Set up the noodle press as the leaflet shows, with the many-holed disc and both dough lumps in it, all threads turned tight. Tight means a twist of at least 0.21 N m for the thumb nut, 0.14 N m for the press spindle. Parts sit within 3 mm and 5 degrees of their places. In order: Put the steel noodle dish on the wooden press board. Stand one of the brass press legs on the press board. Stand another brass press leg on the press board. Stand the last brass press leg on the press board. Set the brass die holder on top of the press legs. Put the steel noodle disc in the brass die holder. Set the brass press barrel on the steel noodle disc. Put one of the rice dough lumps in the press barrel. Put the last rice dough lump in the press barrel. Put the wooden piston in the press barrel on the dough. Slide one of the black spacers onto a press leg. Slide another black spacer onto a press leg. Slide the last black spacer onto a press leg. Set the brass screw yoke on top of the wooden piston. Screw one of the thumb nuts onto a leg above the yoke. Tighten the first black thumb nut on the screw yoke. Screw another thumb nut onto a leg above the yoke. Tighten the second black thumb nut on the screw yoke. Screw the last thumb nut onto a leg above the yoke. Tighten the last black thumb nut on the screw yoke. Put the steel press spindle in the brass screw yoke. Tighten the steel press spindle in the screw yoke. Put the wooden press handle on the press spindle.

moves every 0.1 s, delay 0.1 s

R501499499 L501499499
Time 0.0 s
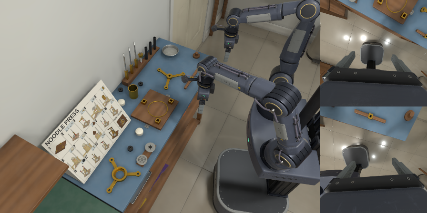C554 R587760530500600500516500599110e655673504 L544753442500600500516500599110e596676386

B504500497
B513501489
B527501478
B541501467
B552500458
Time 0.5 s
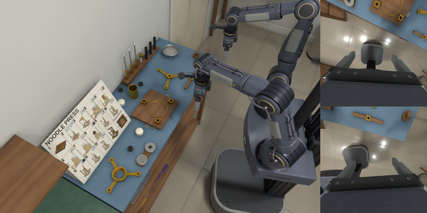C554 R584759535500600500522500598110e650673505 L536753449500600500521500598110e584676391

B560500452
B565500447
B566500445
B565500446
B560500452
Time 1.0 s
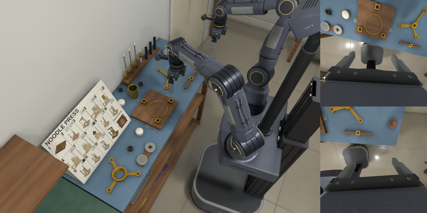C554 R574760551500600500537500593110e637673510 L513753474500600500537500593110e555676406

B552501458
B543501464
B529501476
B515500487
hold
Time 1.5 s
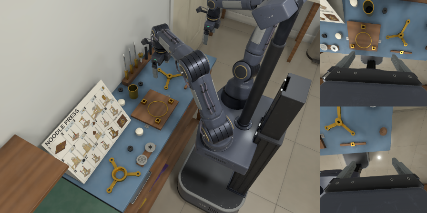C554 R568760564500600500549500587110e625673515 L498753496500600500549500587110e529676424

hold
hold
hold
hold
hold
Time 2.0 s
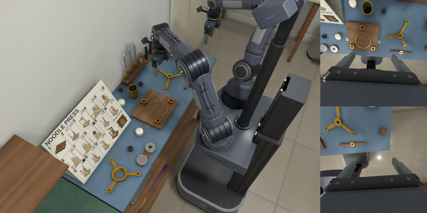C554 R569760564500600500549500587110e624673516 L498753496500600500549500587110e528676426

hold
R501500499 L501500499
R500504499e499505501 L500504499e500505500
R500512499e499513501 L500512499e500513500
R500520498e500520500 L500520498e500520500
R501525498e499522501 L501526499e499523501
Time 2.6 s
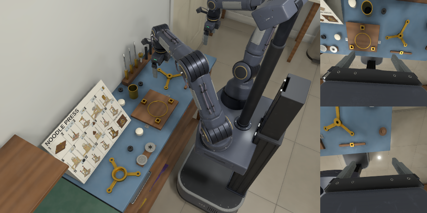C554 R569762564500600500549500587110e624675516 L498756496500600500549500587110e528678426

R501526499e499522501 L501527499e499523501
R501522499e499522501 L501523499e499522501
R500520499e500521500 L500519498e500521500
R500520499e500521500 L500519498e500521500
R501521499e500522500 L500521499e500522500
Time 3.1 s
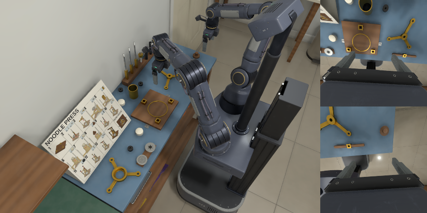C554 R569775564500600500549500587110e624686517 L498768496500600500549500587110e527690426

R501517499e501522499 L501518499e500522500
R500510499e502519498 L501511499e501518499
R500503499
L500500499
hold
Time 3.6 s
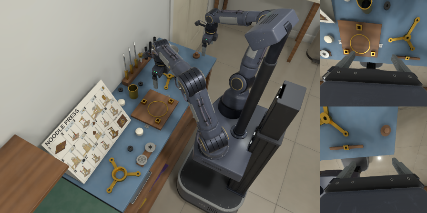C554 R569782564500600500549500587110e624696516 L498776496500600500549500587110e528699426

hold
hold
R495502500501500500460 L498501493500501500490
R488505503501500499460 L495503486
R477510507502500499460 L489507474500503500500
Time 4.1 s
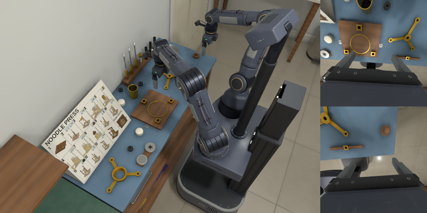C554 R568783564500600500549500587110e624696517 L498776495500600500549500587110e528699425

R468514510503500499500 L485510464500505500500
R459518512504500498460 L482513455500506500500
R454520515504500498460 L480514451500506500500
R451521516505500498460 L478514449500506500500
R451521516505500498465 L478514448500506500500
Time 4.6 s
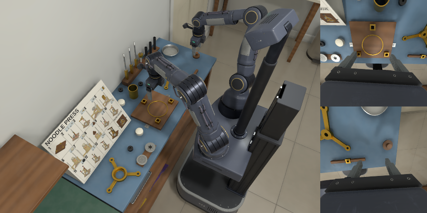C554 R551790570504600505549494587062e609699529 L490782477500600500556500583100e527697413

R451521516505499498500 L478514447500506500500
R452520516505499498500 L479515449500506500500
R452520516505500498500 L479515449500507500500
R453520516504500499500 L479514450500507500500
R456519515504500499500 L478514449500506501500
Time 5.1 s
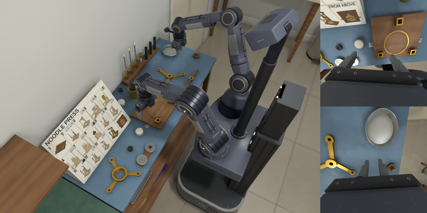C554 R526801579508599513548485586027e584709540 L478790451500600500565500576100e527697400

R463516513504500499500 L479514449500506501500
R473511509503500499500 L479514449500506500500
R483507506502500500500 L479514449499506500500
R492503503 L478515450499506500500
R498500501501500500500 L478515449500507500500
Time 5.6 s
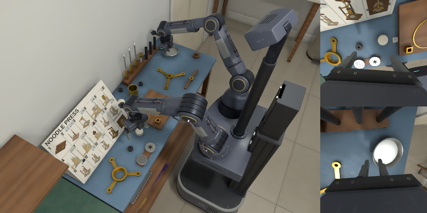C554 R508809585510598517548480585027e567720544 L466797425500600500573500568100e526698393

L479515450500507500500
L479514450500506501500
L479514450500506501500
L479514450500506501500
L481513454500506500500
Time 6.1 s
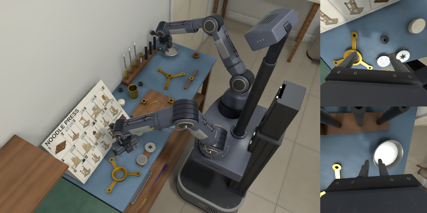C554 R507809586510598518548479585027e566721544 L455805399500600500581499559100e519702390

L483511460499506500500
L487508470
L493504482500502501500
L497501492500501501500
L500500497
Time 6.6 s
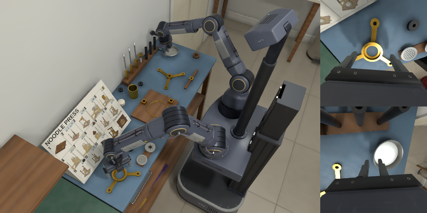C554 R507809585510598518548479585027e567721544 L447810381501600500585499553100e511707386

hold
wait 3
R502499500
L502498501
hold
hold
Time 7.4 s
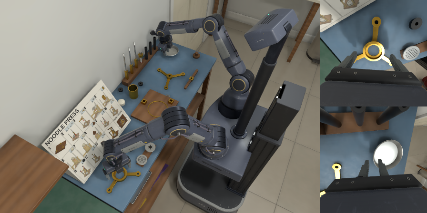C554 R508809586510598518548479585027e567721544 L446811381500600500585500552100e511707386

hold
R501505501
R502511503
R503518505
R502520505
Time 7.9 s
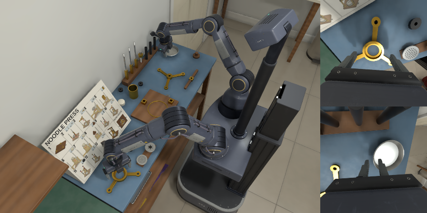C554 R508812586511598518548479585027e566722544 L447810381500600500585500552100e511707386

R502517504
R502510503
hold
R501500500
hold
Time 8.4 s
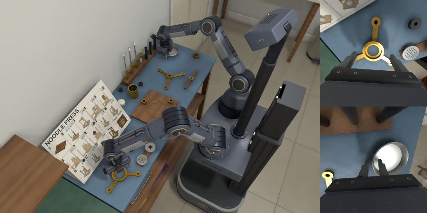C554 R508819588511598518548479585027e565725546 L447810381500600500585500552100e511707386

R501499499500500501474
R501499500
hold
hold
hold
hold
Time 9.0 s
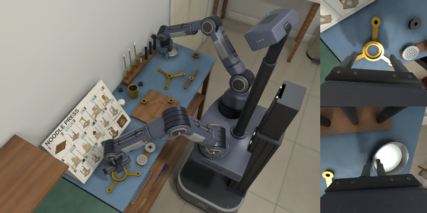C554 R508818588510598518548479585010e565724546 L447810381500600500585500552100e511707386

hold
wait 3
R501496499
R500491497
R499486490
R498484481
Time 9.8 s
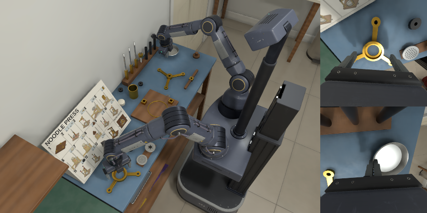C554 R508817588510598518548479585002e565724546 L447810381500600500585500552100e511707386

R496484467
R493487455
R492491447
R491492444
R491493442e495491482
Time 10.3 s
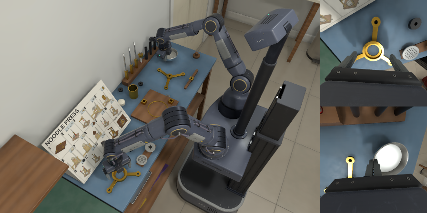C554 R505811570510598518548479585002e566716538 L447810381500600500585500552100e511707386

R492493443
R492494442
R491494443
R491495441
R491495442
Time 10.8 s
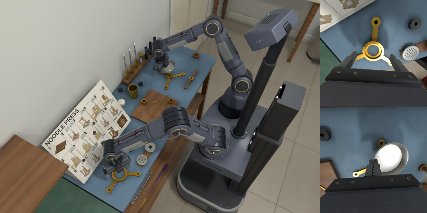C554 R499807537510598518548479585002e562711525 L447810381500600500585500552100e511707386

R491495443
R492495444 L501499500
R492495442
R491495441
R491495442
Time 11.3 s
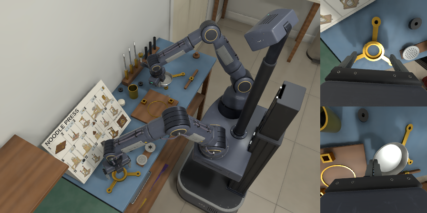C554 R495805510510598518548479585002e557711514 L447810381500600500585500552100e511707386

R491496443
R491497443
R492499444
R493504449
R494509459e484515478
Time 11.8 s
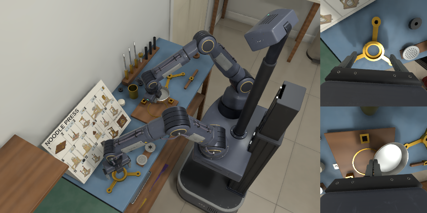C554 R489804477510598518548479585002e548715496 L446811381500600500585500552100e511707386

R496511472499500500500
R498509482
R500505493
hold
hold
